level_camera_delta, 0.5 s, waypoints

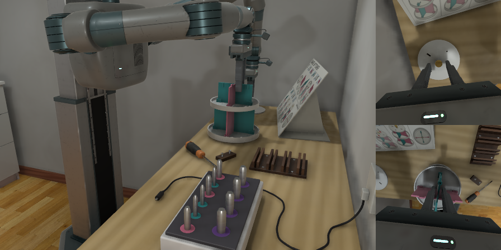R 198 259 1196, 0 100 0, -42 0 -91, 22. L 316 406 1566, 0 100 0, -34 0 -94, 48. Base. Camera 456, 0 32 95, 100 1 0

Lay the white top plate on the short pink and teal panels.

R494446479 L501522500 B500500500
